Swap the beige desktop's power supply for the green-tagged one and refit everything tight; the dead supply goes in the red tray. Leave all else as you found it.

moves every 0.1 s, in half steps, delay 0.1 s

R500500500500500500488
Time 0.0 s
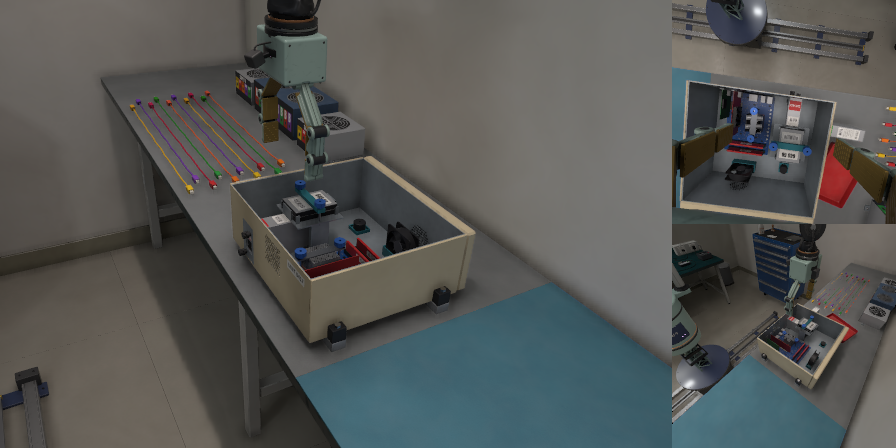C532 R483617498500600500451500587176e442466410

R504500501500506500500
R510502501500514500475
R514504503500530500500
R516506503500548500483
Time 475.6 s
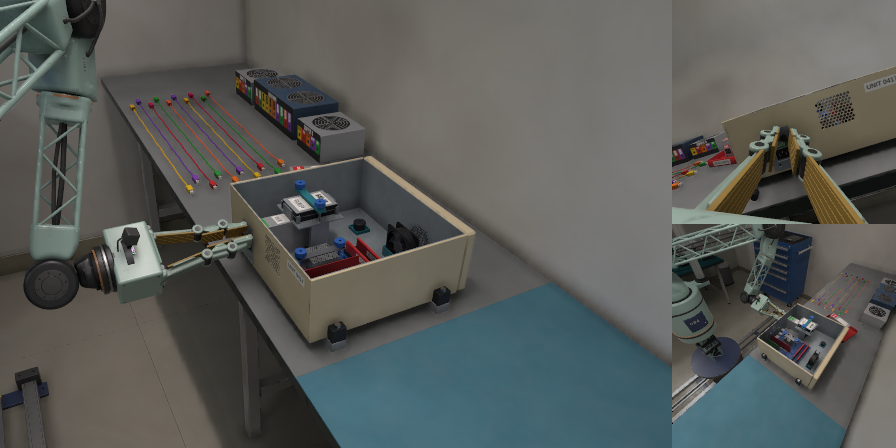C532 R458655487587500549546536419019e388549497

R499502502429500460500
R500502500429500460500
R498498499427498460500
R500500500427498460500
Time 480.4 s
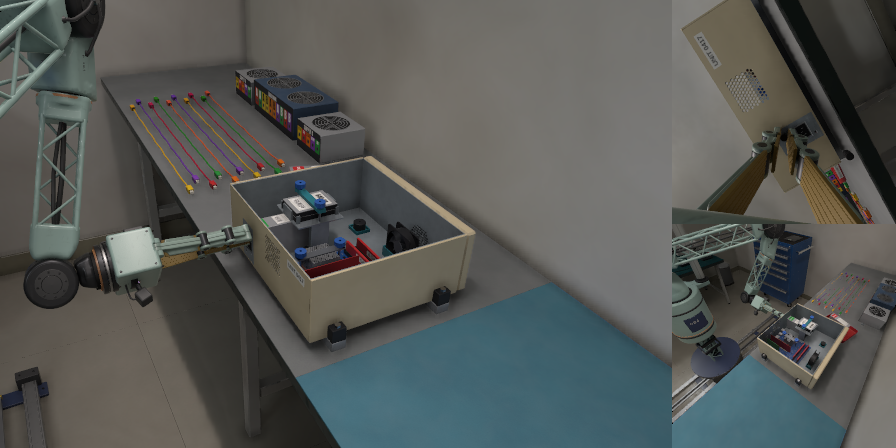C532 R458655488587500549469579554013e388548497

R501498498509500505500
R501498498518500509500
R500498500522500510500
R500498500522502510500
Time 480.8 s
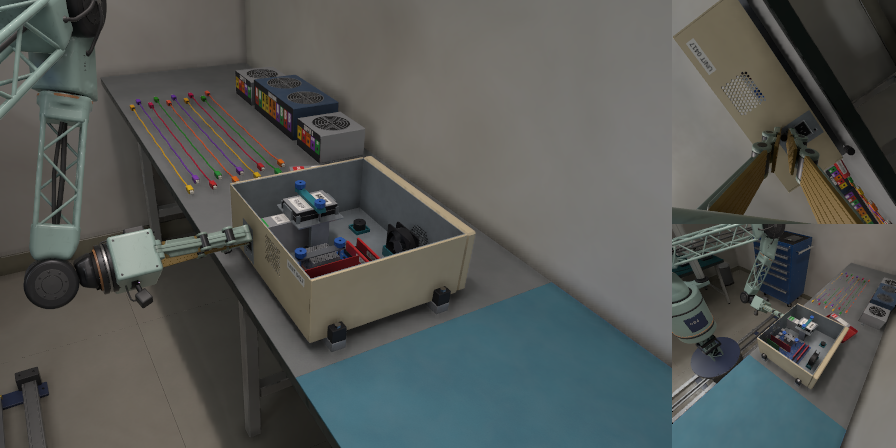C532 R458655487587501549465572560013e388548497

R501498498514500507500
R501498498505500504500
hold
hold
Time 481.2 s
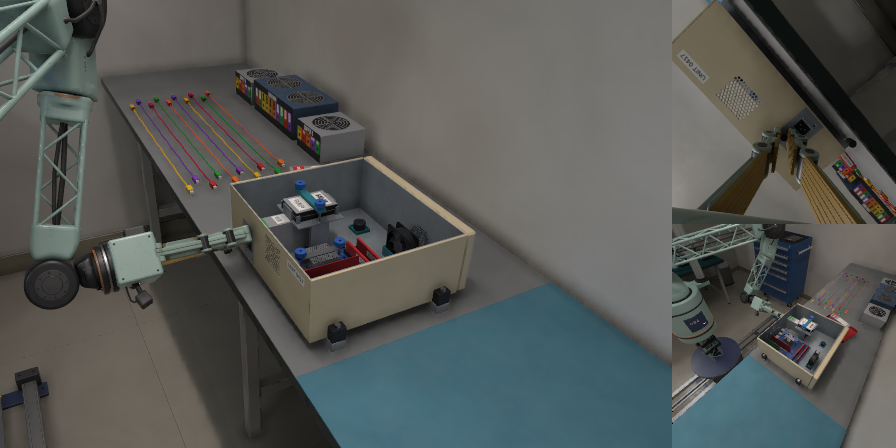C532 R458655488587501549462565565013e388548497

R500500500500500500500
hold
hold
hold
R500500500500500500510
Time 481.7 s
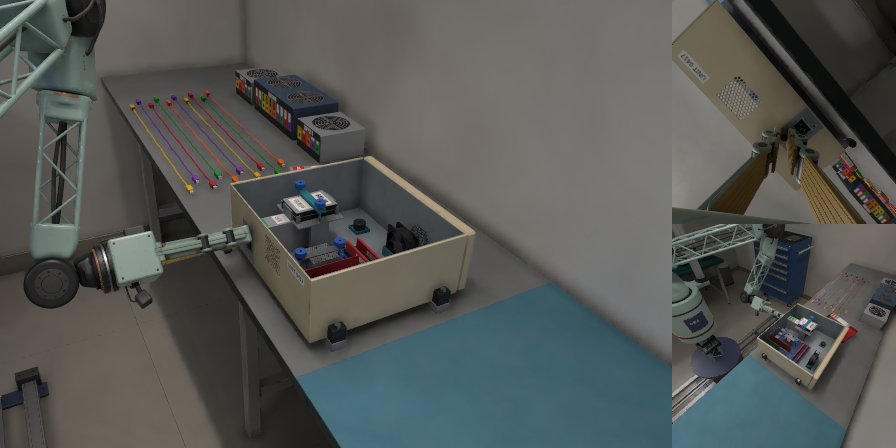C532 R458655488587501549462566566013e388548497

hold
hold
hold
hold
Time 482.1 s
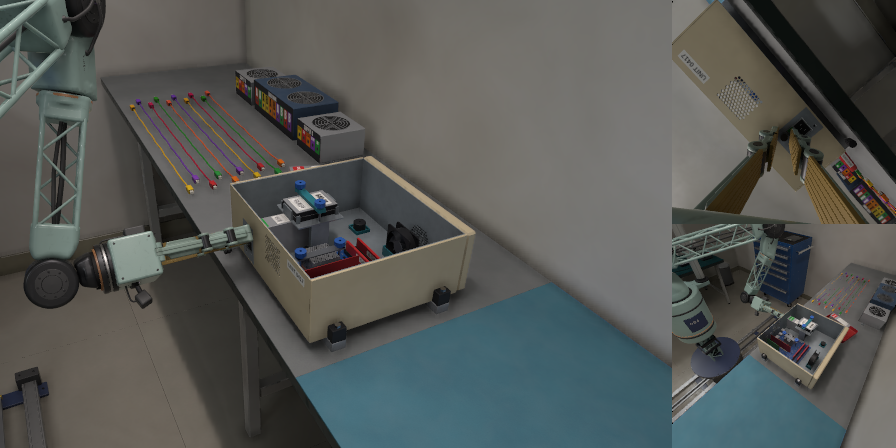C532 R458655488587501549462566566023e388548497

R491500495
R479500486501500498503
R470502487497500497500
R470504496491500495503
R473508505474502484500
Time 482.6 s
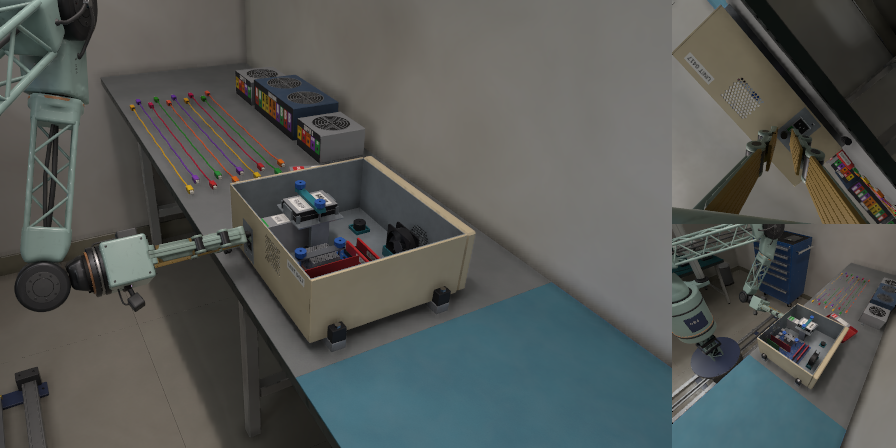C532 R454655486587500550463566565026e383550498

R478510514452502473503
R483510517438500465500
R486510516433500462500
R485510514431500461503
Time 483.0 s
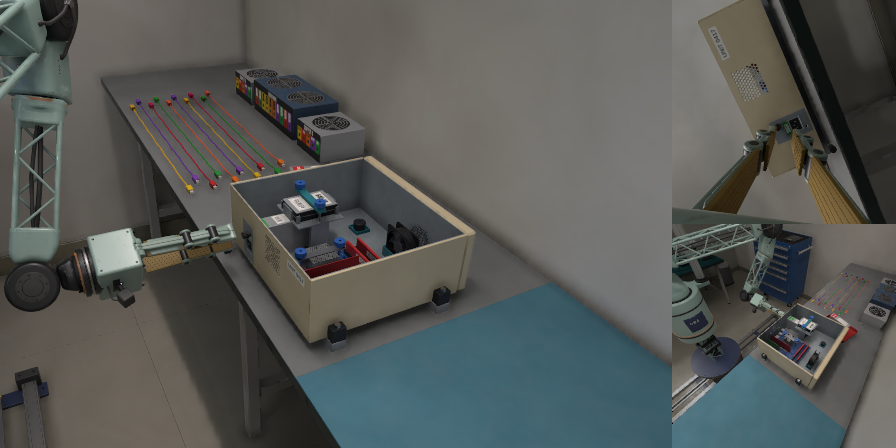C532 R450657488587500549477589540032e375551498

R486510514431500461500
R486508514432500463503
R486510514432500463500
R485508514430498463503
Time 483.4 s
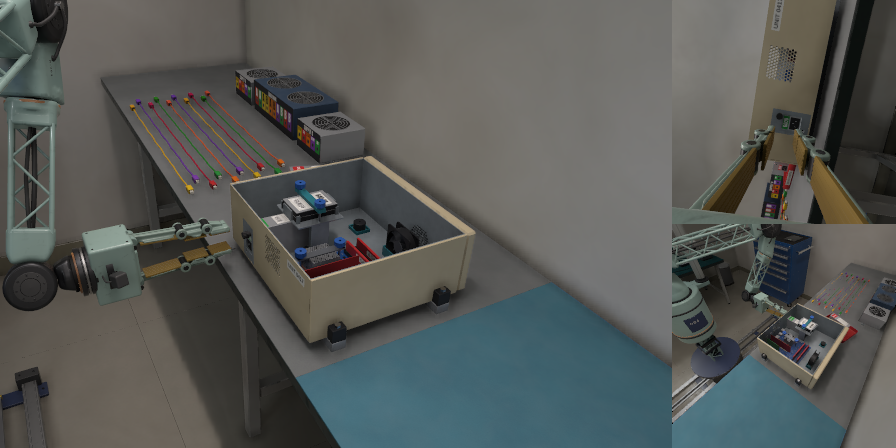C532 R447659491587500549506599491038e371552498

R486510514431498461500
R487508512433500462500
R487510512433500462504
R486508514432500463500
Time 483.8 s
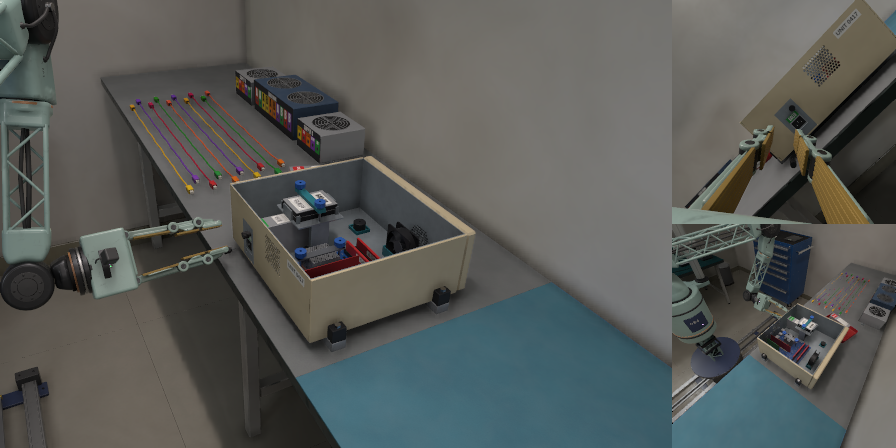C532 R443661494587500549532576444041e367552498

R486510516432498463503
R484510516432498463500
R484510516436500465500
R484508516452500473500
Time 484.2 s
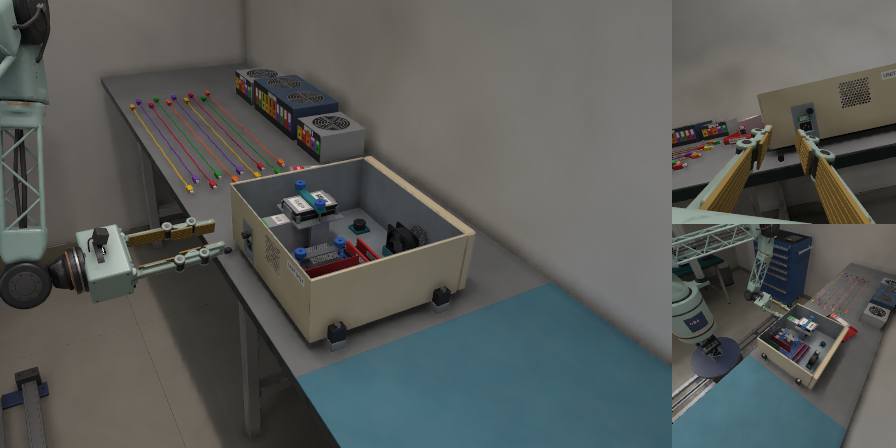C532 R440663497587500549547528416048e363553498

R486508514471500486500
R493506508487498495500
R497502503498498499503
hold
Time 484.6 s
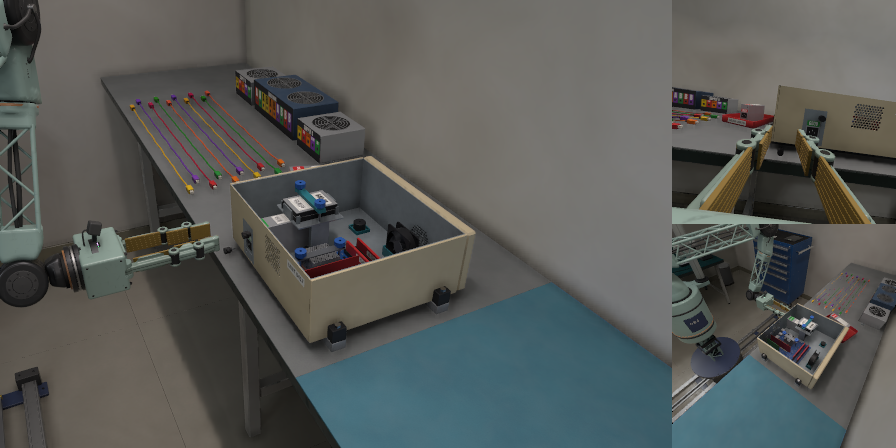C532 R438665500587500549549499413048e360553498

hold
hold
hold
R505510504500500500491
R513522507500500500476
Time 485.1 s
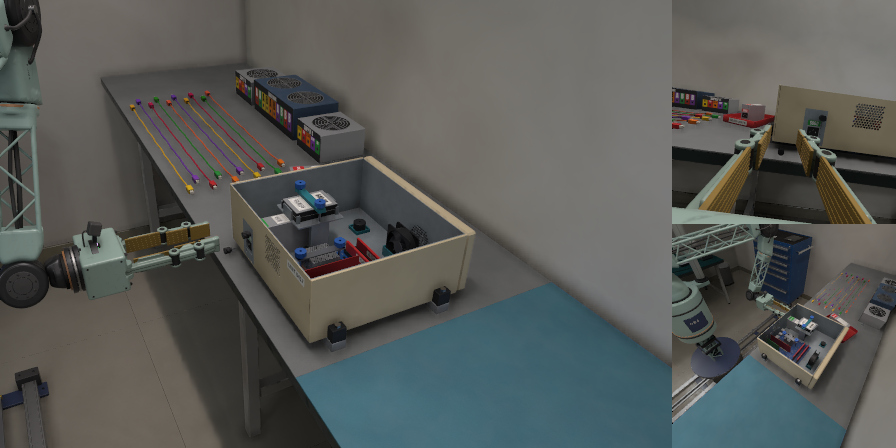C532 R438665500587500549549500413051e360554498

R521536512
R528542516499500502481
R528534516497500501500
R521516512
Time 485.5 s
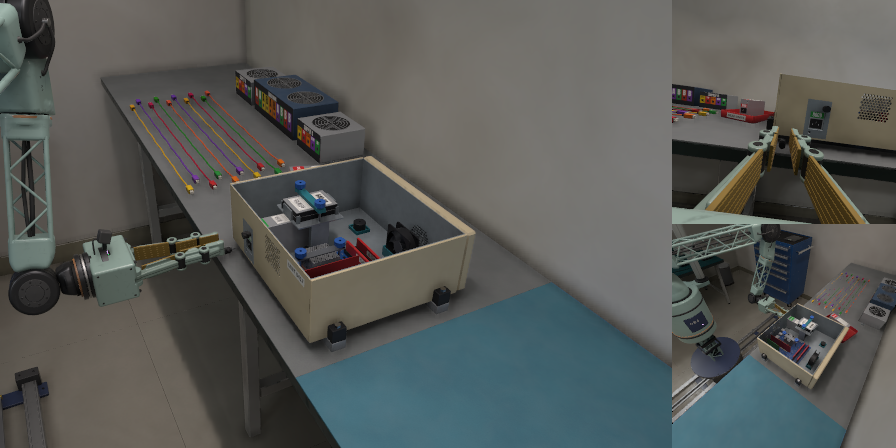C532 R442672502587500548548500413023e365560499

R511504506
hold
R500500500
R498500499500498500486
